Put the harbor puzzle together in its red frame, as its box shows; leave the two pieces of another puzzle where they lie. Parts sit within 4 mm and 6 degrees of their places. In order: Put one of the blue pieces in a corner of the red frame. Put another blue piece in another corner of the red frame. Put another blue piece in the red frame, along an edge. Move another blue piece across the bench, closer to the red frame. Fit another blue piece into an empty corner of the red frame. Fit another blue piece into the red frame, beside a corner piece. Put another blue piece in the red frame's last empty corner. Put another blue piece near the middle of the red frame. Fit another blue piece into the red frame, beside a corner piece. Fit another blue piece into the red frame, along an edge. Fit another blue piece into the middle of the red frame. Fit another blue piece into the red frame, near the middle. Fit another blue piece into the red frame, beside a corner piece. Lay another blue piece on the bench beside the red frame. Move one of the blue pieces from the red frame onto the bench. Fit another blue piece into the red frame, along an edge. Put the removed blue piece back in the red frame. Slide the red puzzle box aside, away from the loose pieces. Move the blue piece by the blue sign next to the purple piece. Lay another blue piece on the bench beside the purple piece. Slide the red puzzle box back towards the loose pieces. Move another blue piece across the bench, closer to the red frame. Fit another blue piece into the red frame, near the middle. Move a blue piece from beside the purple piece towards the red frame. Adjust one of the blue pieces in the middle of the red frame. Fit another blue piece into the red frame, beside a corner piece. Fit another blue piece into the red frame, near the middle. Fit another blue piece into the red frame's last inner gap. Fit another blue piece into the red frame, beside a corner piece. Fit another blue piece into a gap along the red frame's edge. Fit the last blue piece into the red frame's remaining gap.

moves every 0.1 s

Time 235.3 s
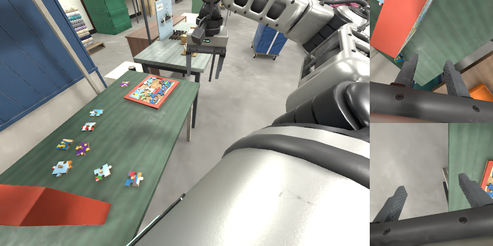C551 R512563353500600500402500518088e578526331 L360557239500600500530500405044e382522174 E460551

B500500454
L500500499 B500500459
B500500464
B500500468
R499500500 B500500472
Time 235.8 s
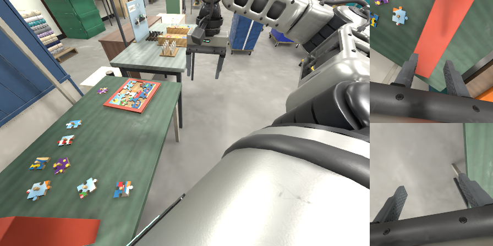C551 R512563353500600500402500518088e577526332 L360557239500600500530500405044e382522172 E460551

B500500477
B500500482
R499500500 L500500499 B500500487
B500500491
hold
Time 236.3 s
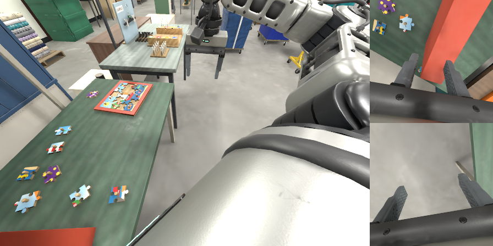C551 R512563353500600500402500518088e578526331 L360557239500600500530500405044e382522173 E460551

hold
hold
E505500
E525500
E556500
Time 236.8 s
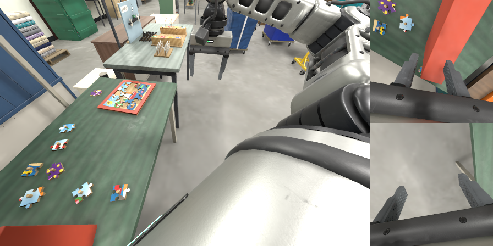C551 R518563352500600500403500523088e583526327 L360557246500600500526500403044e379522179 E463551

E591500
E621500
E640500
E647500
E641500
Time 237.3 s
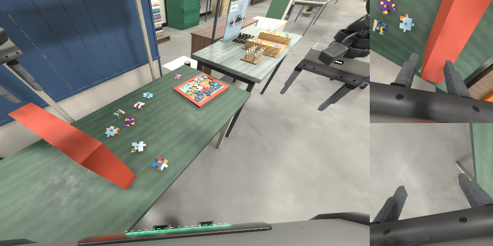C551 R587563313500600500437500578088e623526253 L398557326500600500461500408044e372522262 E501551

E622500
E592500
E556500
hold
hold
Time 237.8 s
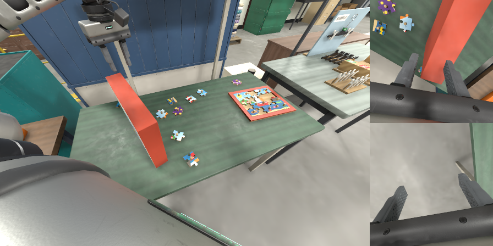C551 R611563272500600500472500596088e622526203 L441557357500600500428500430044e393522307 E523551

hold
hold
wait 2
L496499504500498500500
L490497509499495499500
L480494517499490499500
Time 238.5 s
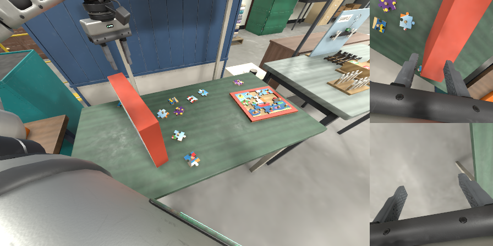C551 R612563271500600500473500596088e621526202 L441556359501600499430500428044e394522309 E524551

L471492526498484498500
L462493534498476496500
L457495538498469495500
L459499536498468495500
L465503531498470496500
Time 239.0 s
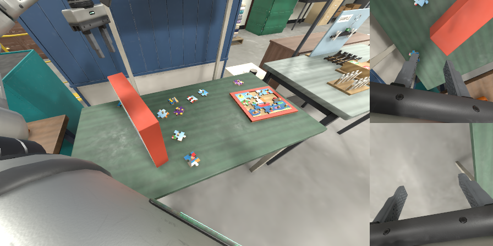C551 R612563271500600500473500596088e621526202 L424553374508600497463500407044e397521312 E524551

L472510525499473496500
L477516521500474496500
L480524519501474496500
L482531517501471496500
L484540516502466495500
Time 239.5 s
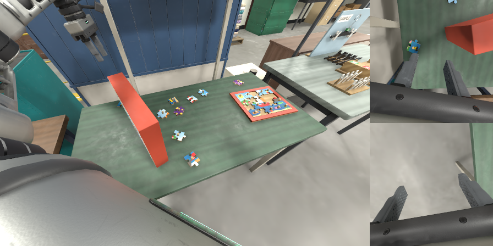C551 R612563271500600500473500596088e621526202 L410563387517598502518499402044e400524315 E524551

L484547515503462494500
L486553513504459494500
L487556512505457494500e482516484
L489559511506457495500e484513485
L489562510507458496500
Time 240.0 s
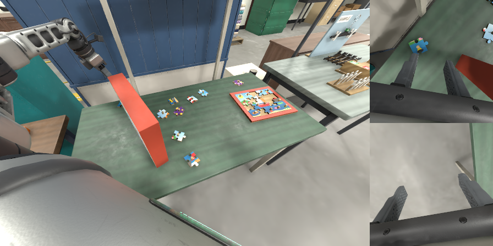C551 R612563271500600500473500596088e621526202 L402592394518595524580500440044e393533309 E524551

L490563509507461497500
L490561509507465498500
L492555508505472499500
L494546506504480499500
L497532503503489500500
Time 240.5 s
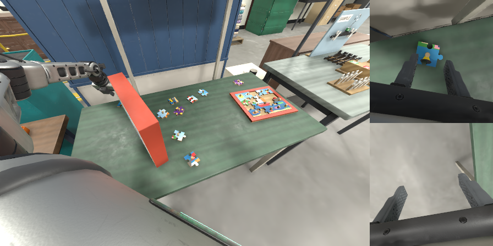C551 R612563271500600500473500596088e621526202 L397621398503592540600500494044e396541311 E524551

L498520501501495500500
L500509501
hold
hold
hold
hold
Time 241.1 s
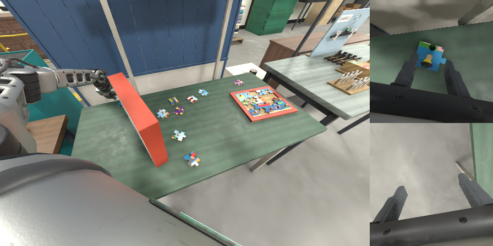C551 R612563271500600500473500596088e621526202 L397627399501591541600500498044e398544312 E524551

L499504500500500500489
L498509502
L498517504
L499521506501500501500
L500519505
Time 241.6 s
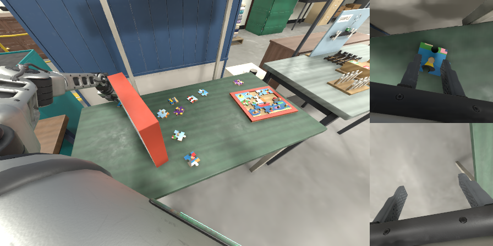C551 R612563271500600500473500596088e621526202 L396633400501591541600500498033e402549314 E524551

L500512503
L499506501
hold
hold
L500500500500500500489
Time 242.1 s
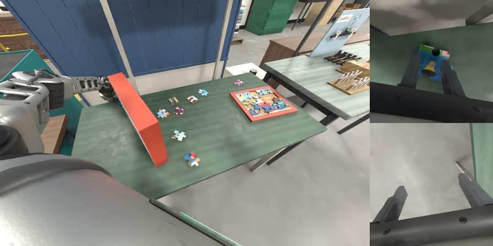C551 R612563271500600500473500596088e621526202 L396636401500591541600500499033e405552316 E524551

hold
hold
hold
L501500500500500500478
hold
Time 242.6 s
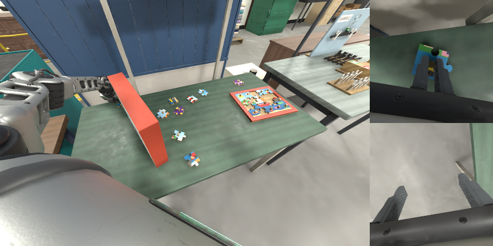C551 R612563271500600500473500596088e621526202 L396636401500591541600500499010e405552316 E524551

L500500500
hold
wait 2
L500494500499500500500
L500486500
L500472500
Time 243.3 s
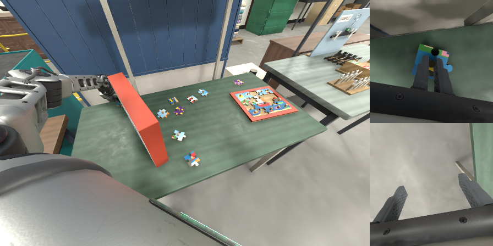C551 R612563271500600500473500596088e621526202 L396633401500591541600501499010e403550315 E524551

L500459500
L500447500
L501440500
L500436500
L500435500e488478491
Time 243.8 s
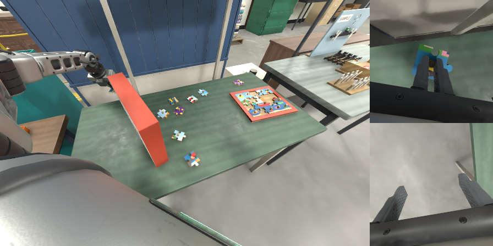C551 R612563271500600500473500596088e621526202 L396606401500591541600501499010e393536309 E524551

Re500499499 L501436500e493480493
L502438500
L504443499
L509447498
L515453496
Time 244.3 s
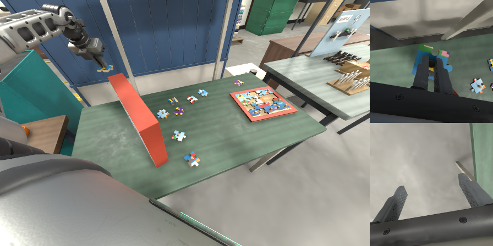C551 R612563271500600500473500596088e621526202 L397577401500591541600500499010e391529307 E524551

L522458494500501500500
L530464491
L537469488
L542477486
L546484485
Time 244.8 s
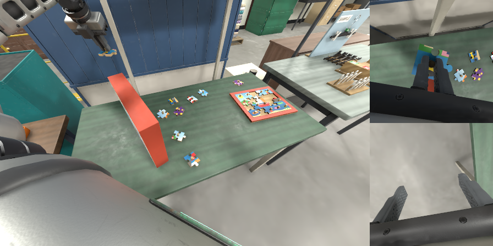C551 R612563271500600500473500596088e621526202 L415556395500591541600501498010e391525307 E524551

L551491484e507492506
L556495482e508491506
L560498480
L562500480
L562501480
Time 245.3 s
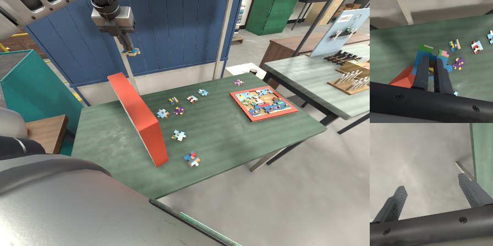C551 R612563271500600500473500596088e621526202 L445552385500591541600501498010e397520312 E524551

L562501480
L562500479
L561500479e532487518
L561500480e536487518
L557500482e538487516
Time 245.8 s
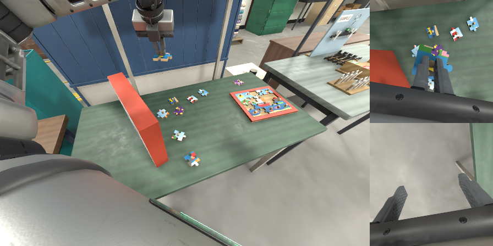C551 R612563271500600500473500596088e621526202 L477553374500591541600500498010e413515321 E524551

L536501488e525494510
L513500496e509498503
L500500500
hold
hold
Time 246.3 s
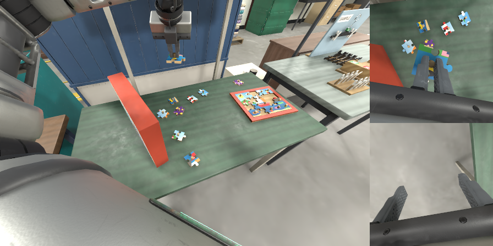C551 R612563271500600500473500596088e621526202 L487553371501591541600500498010e420513324 E524551

hold
L525500492
L550500484
L564500479
L564500479
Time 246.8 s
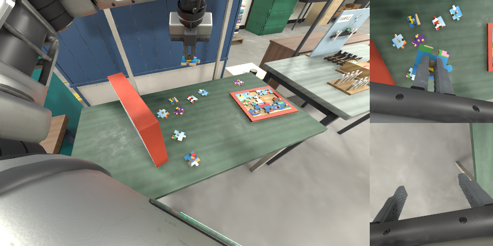C551 R612563271500600500473500596088e621526202 L500553367500591541600501498010e434511327 E524551

L562500479
L560502480
L556505481e551497495
L551508483500501499500e547498492
L546515485e543504491
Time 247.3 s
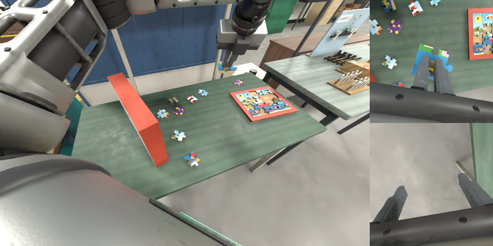C551 R612563271500600500473500596088e621526202 L534555355501592540600500498010e462509326 E524551

L542524486e541514492
L536531488e535518493
L529536490e528520494
L522542493e522521495
L515548495
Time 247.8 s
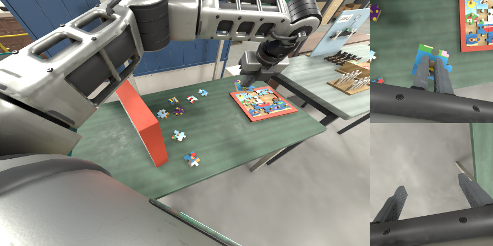C551 R612563271500600500473500596088e621526202 L552572349501592540600500497010e480518322 E524551

L509553497
L504558498
L501562500
L500564500
L500564499
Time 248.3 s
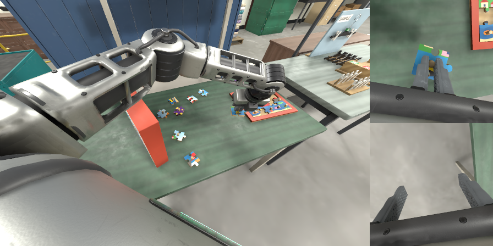C551 R612563271500600500473500596088e621526202 L555600349501592540600500497010e485535321 E524551

L500562499
L500556499
L500546500
L500531500
L500518500
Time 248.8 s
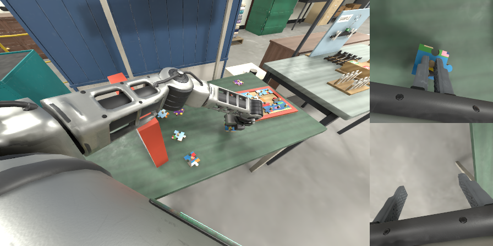C551 R612563271500600500473500596088e621526202 L555629348501592540600500497010e489551315 E524551

L500509500
hold
L500500500
hold
hold
L500504500
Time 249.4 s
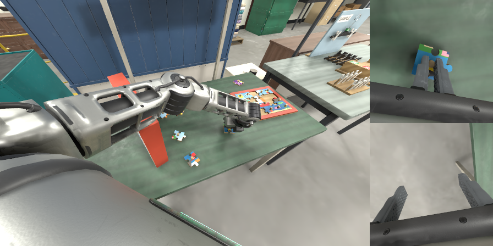C551 R612563271500600500473500596088e621526202 L555633348501591540600500497010e489553314 E524551

L500508500
L500508500
L500506500
L500505500
L500504500
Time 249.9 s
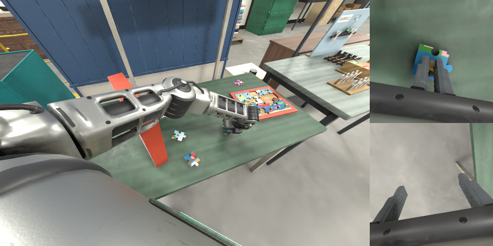C551 R612563271500600500473500596088e621526202 L555636348501592540600500497010e490555313 E524551

hold
hold
L500501500500500500517
hold
hold
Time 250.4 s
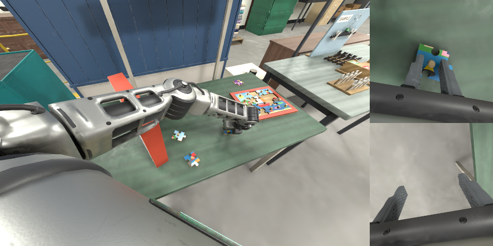C551 R612563271500600500473500596088e621526202 L555637348501591541600500497027e490555312 E524551

hold
L500498500
L500493500
L499486500500500500517
L497475500499500500500
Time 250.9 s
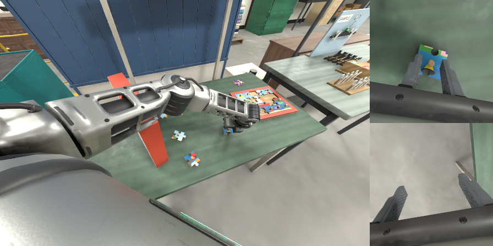C551 R612563271500600500473500596088e621526202 L554632348501591540600500497044e489553314 E524551

L493467500
L485463502498500500500
L476464502497500500500
L465465503496500501500
L456466504495500501500e454472522
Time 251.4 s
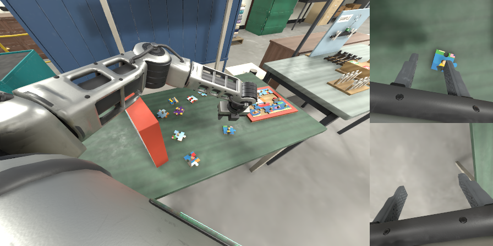C551 R612563271500600500473500596088e621526202 L544615349501593537600500497044e476540325 E524551

L450465504494500500500e448471519
L447464504494500500500
L446463504493500501500
L446464504493500501500
L447463505493500501500
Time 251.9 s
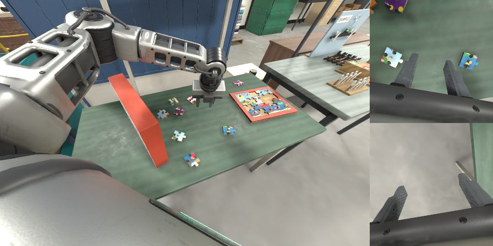C551 R612564271500600500473500596088e621526201 L514595351501597526600500497044e446527331 E524551

L446464504492499501500
L445466504492499501500
L444468505492500501500
L442470505492500501500
L441471505493500501500
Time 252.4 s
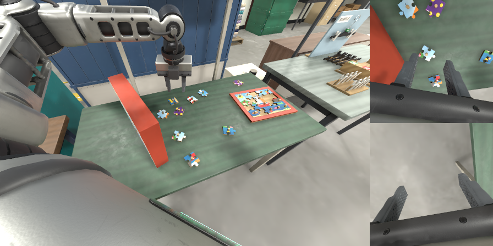C551 R612564271500600500473500596088e621526201 L485577354500599512600500497044e419521325 E524551

L441472505494500501500
L442472505494500500500
L442473505494500500500
L443473505495500501500
L449476504496500501500
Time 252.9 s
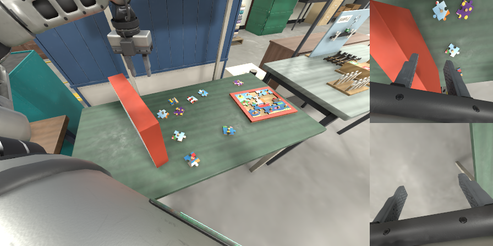C551 R612564271500600500473500596088e621526201 L454562356500600503600500497044e399522313 E524551

L458480503497500501500
L470486503498500501500
L482492502
L492496501
hold
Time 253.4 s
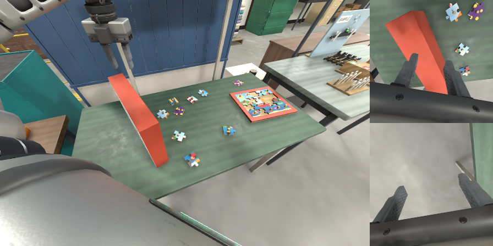C551 R612564271500600500473500596088e621526202 L443557357500600500600500497044e393522309 E524551

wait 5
L501501500
hold
hold
hold
B498500496
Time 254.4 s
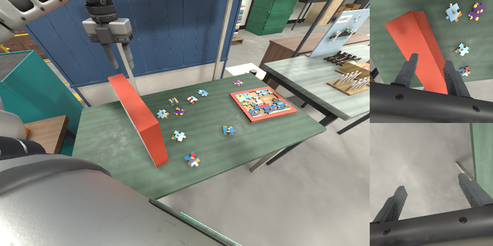C551 R612564271500600500473500596088e621526202 L443557357499600500600501497044e394522309 E524551

B494500487
B487500473
R500500498 B480501459
L501499499 B473501446
R500499498 L501499500 B468502437
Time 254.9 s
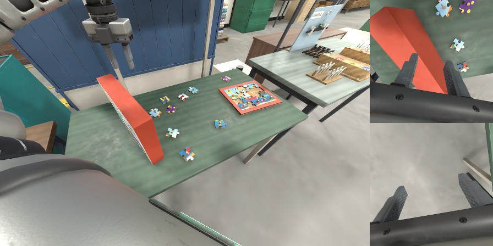C551 R612564271500600500473500596088e621526201 L443557357500600500600501497044e394522309 E524551

B465502430
R500500499 B463503426
B463503424
L500500500 B464503426
B466502431
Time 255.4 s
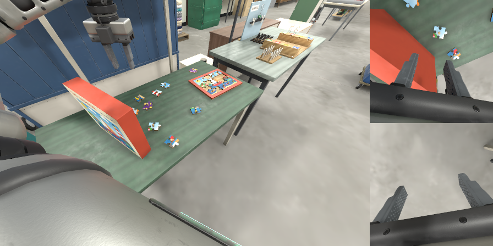C551 R612564270500600500473500596088e621527201 L444557357499600500600501497044e394522309 E524551

B470501439
L499500500 B475501449
B481501461
R500500502 B488501474
L499501501 B495500488
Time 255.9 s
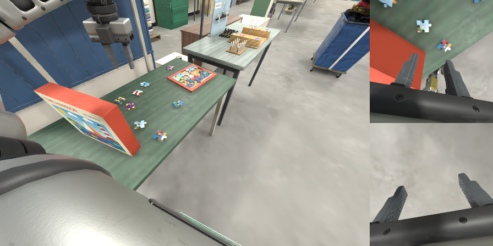C551 R612564271500600500473500596088e621527201 L443557357499600501600501497044e394522309 E524551

R500500503 L499501501 B505500495
B517500493
B531500486
L501501502 B543499480
R501501501 B552498476
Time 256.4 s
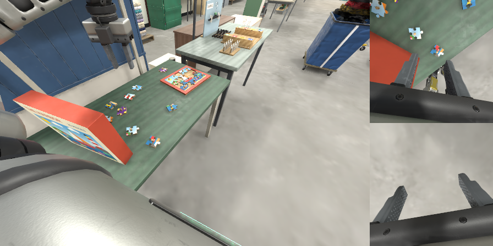C551 R612564271500600500473500596088e623526203 L443557357500600501600500497044e396522312 E524551

R501501500 L501500501 B559498472
B563498470
B564499469
B562499470
B558499473
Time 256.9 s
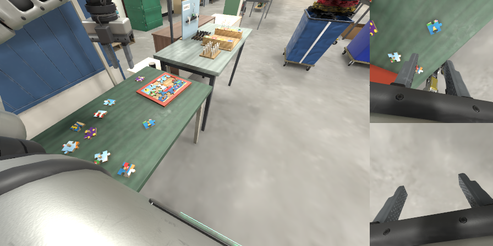C551 R612564271500600500473500596088e622526203 L443557357499600500600501497044e396522313 E524551

L500500499 B550498476
B540499481
B528499486
R498499499 L498499498 B515500493
B505500499
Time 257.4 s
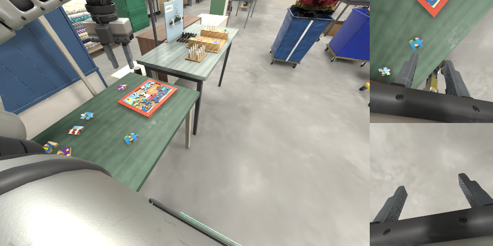C551 R612564271500600500473500596088e621526201 L443557357499600500600501497044e393522308 E524551

B501500507
B502500514
B504500521
B506500527
B508500534
